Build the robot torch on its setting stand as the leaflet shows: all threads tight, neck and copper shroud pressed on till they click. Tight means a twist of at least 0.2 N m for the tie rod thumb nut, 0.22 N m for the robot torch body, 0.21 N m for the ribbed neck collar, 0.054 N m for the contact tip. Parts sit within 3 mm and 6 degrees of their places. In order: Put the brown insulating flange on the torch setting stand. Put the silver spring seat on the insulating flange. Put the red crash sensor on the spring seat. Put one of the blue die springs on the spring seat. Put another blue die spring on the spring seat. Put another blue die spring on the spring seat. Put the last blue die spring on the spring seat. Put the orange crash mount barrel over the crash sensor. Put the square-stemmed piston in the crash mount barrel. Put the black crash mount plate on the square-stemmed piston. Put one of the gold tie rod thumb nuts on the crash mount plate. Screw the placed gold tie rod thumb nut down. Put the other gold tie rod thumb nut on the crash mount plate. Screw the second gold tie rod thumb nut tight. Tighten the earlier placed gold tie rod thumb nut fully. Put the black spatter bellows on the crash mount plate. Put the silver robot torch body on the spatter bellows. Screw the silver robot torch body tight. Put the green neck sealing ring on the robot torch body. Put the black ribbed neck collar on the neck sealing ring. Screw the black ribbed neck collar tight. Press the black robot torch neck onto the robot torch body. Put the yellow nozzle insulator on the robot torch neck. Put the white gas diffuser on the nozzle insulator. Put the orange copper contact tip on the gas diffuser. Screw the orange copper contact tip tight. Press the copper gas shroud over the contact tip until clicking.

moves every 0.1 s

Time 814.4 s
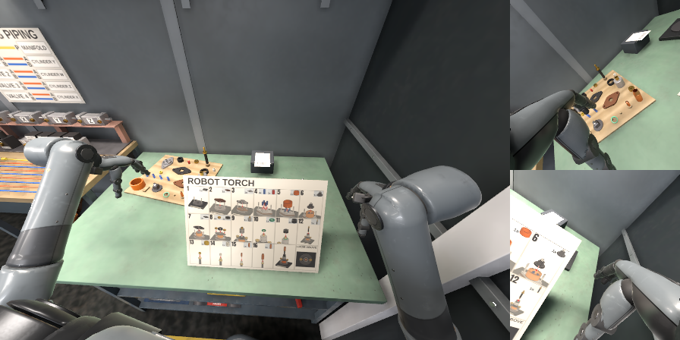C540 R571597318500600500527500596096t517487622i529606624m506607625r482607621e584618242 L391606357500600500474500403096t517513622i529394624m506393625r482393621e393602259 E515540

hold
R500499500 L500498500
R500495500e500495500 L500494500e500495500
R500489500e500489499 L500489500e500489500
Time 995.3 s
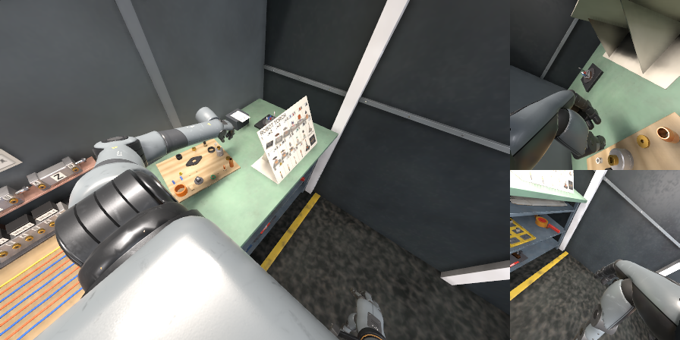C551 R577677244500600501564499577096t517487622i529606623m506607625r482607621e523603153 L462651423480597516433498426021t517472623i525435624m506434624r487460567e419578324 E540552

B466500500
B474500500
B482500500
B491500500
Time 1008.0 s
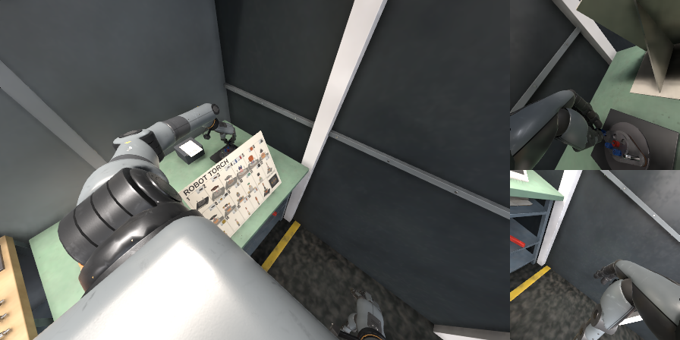C551 R577677244500600500564500577096t517487622i529606623m506607625r482607621e521603151 L466657421498599514405503468000t517462624i524444624m506447625r487459560e426578328 E540552

L503513499
hold
hold
hold
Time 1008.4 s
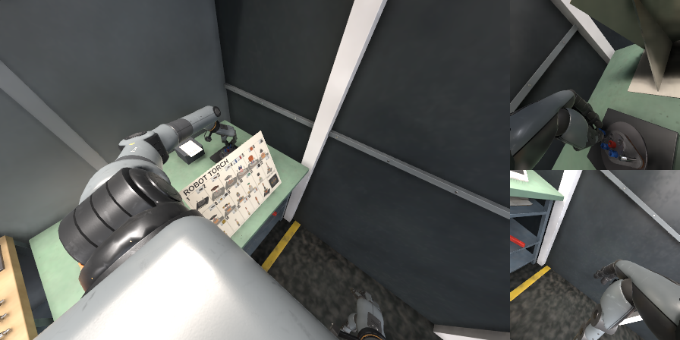C551 R577677244500600500564500577096t517487622i529606623m506607625r482607621e521603151 L467659421498599514405503468000t518462624i524443625m506447625r487459560e428580328 E540552

hold
hold
L500504500498500501500
L499509500495500502500
L500510500494500503500
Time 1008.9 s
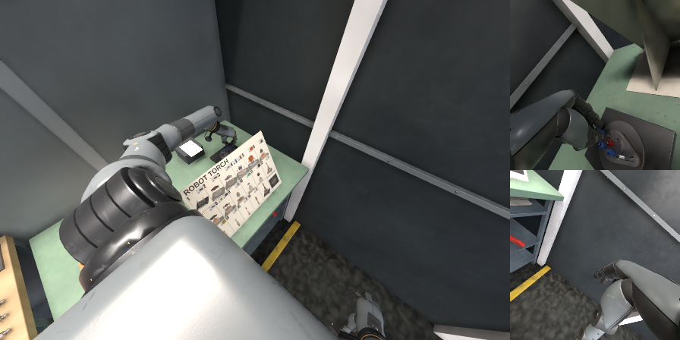C551 R577677244500600500564500577096t517487622i529606623m506607625r482607621e521603151 L467661421497599510405500468000t518462624i524443625m506447625r487459560e431581330 E540552

L500508500495499503500
L500505500496499502500
L500504499497500502500
Lt500496498i500504498
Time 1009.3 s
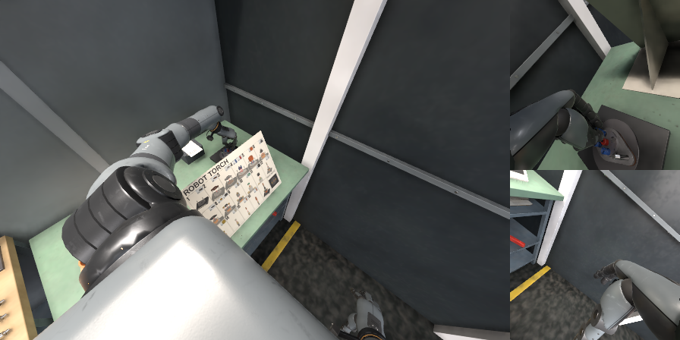C551 R577677244500600500564500577096t517487622i529606623m506607625r482607621e521603151 L467664420494600504405495468000t518462624i524443625m506447625r487459560e437581332 E540552

hold
hold
L500500500
hold
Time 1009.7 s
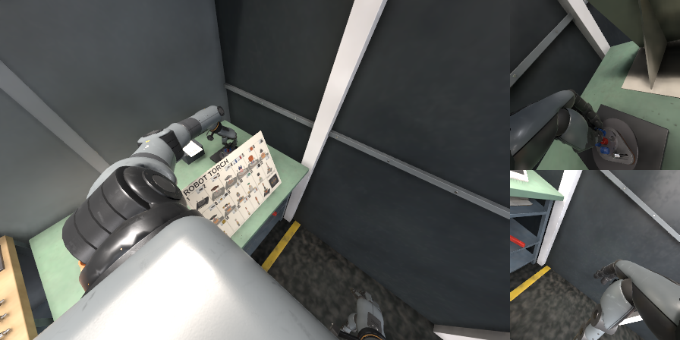C551 R577677244500600500564500577096t517487622i529606623m506607625r482607621e521603151 L466664420493600504405494468000t517462623i524444624m506447625r487459560e437581332 E540552

hold
L501500500500500499500
L501501501
L501502501
L501502501
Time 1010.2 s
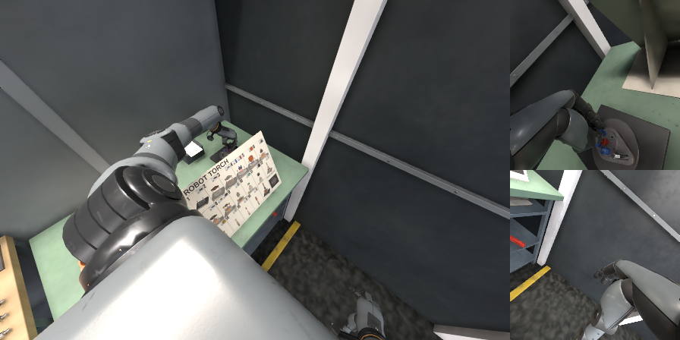C551 R577677244500600500564500577096t517487622i529606623m506607625r482607621e521603151 L467664421494600504405495468000t517462623i524444624m506447625r487459560e438582333 E540552

L500502501
L500501501
L501501501
L501501502
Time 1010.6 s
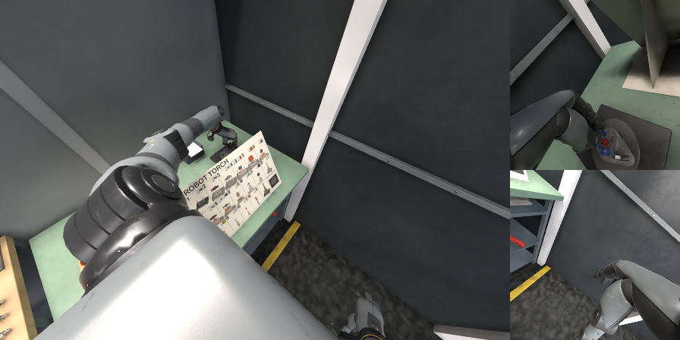C551 R577677244500600500564500577096t517487622i529606623m506607625r482607621e521603151 L467665421494600504405495468000t517462623i524444624m506447625r487459560e440582333 E540552

hold
L501501500
L500502499502500499500
L499501499505500497500
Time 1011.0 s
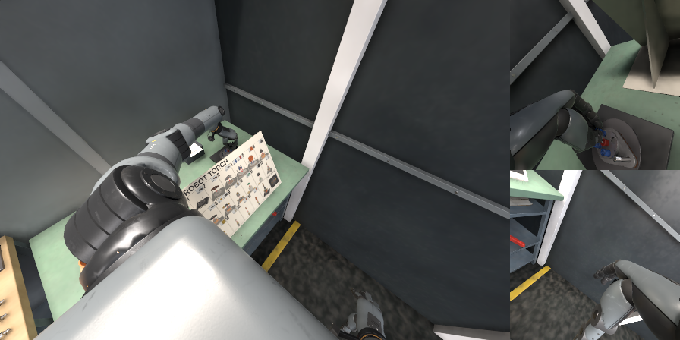C551 R577677244500600500564500577096t517487622i529606623m506607625r482607621e521603151 L467666421494600505405496468000t517462623i524444624m506447625r487459560e440582333 E540552

L498501498505500497500
L498501497505500497500
L499500498504500498500
L499500498503500498500
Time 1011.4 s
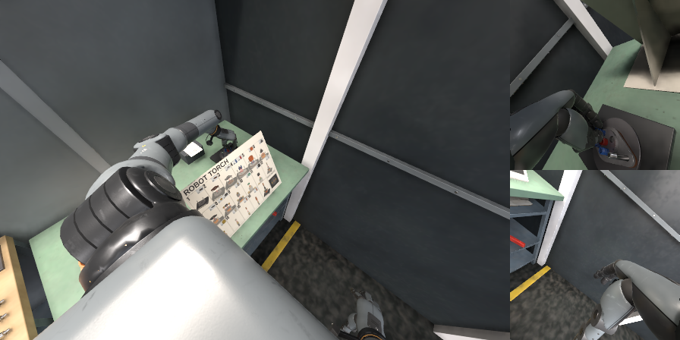C551 R577677244500600500564500577096t517487622i529606623m506607625r482607621e521603151 L467666421498599512405502468000t517462623i524443624m506447625r487459560e434583330 E540552

L499500499502500499500
hold
hold
hold
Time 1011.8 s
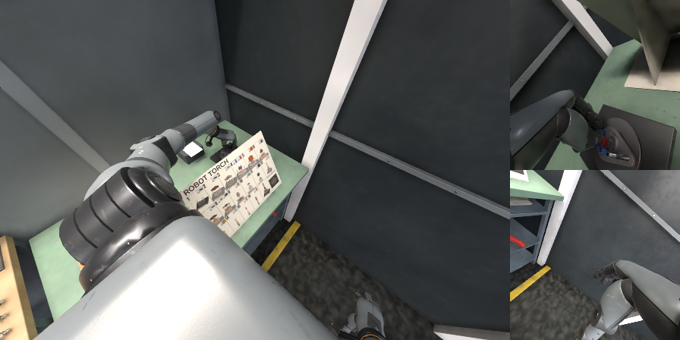C551 R577677244500600500564500577096t517487622i529606623m506607625r482607621e521603151 L467666421499599514405504468000t517462623i524443624m506447625r487459560e432584329 E540552

hold
hold
Lt500501501i500499500m500499500
Lt500500501
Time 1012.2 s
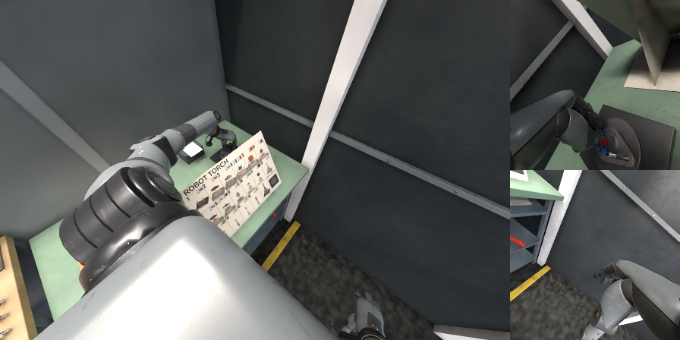C551 R577677244500600500564500577096t517487622i529606623m506607625r482607621e521603151 L467666421499599514405504468001t517462623i524443625m506447625r487459560e432584329 E540552

Li500499500m500499500
Lt500501500i500499500m500499500
Li500499500m500499500
L500501500i500499500m500499500
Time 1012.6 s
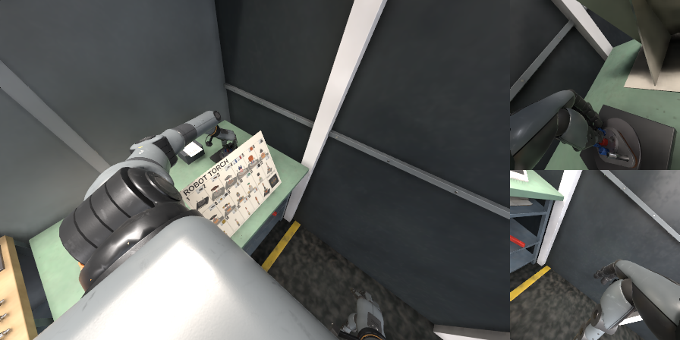C551 R577677244500600500564500577096t517487622i529606623m506607625r482607621e521603151 L467666421499599514405504468003t517462624i525441625m506445625r487459560e432584329 E540552

Li500499500m500499500
Lm500499500
Lt500502500m500499500
Li500501500m500499500
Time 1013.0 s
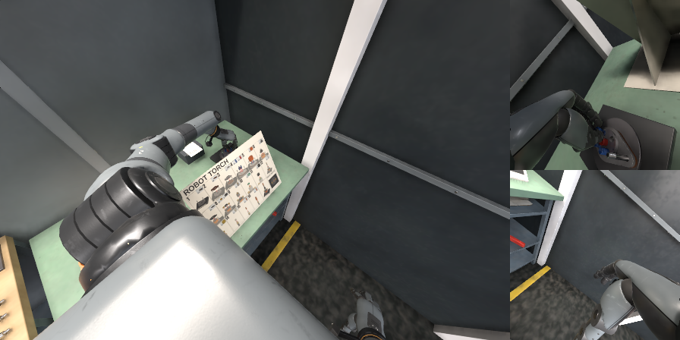C551 R577677244500600500564500577096t517487622i529606623m506607625r482607621e521603151 L467666421499599514405504468004t517462623i525440625m506444625r487459560e432584329 E540552

hold
Lt499502501
hold
L500500500t500500501
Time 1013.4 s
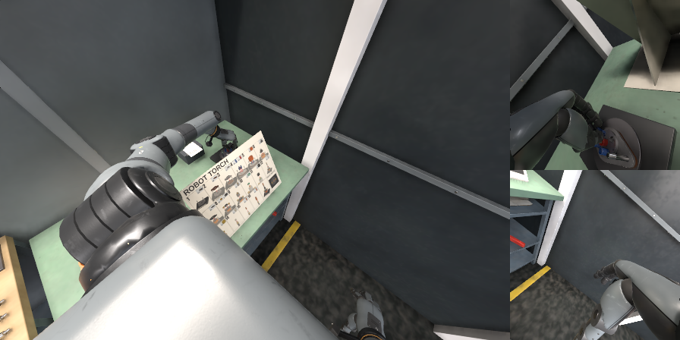C551 R577677244500600500564500577096t517487622i529606623m506607625r482607621e521603151 L467666421499599514405504468004t517463623i525440625m506443625r487459560e432584329 E540552

L499498500
L499496500t500501500
L500493500t500502500
L501490500t500501500
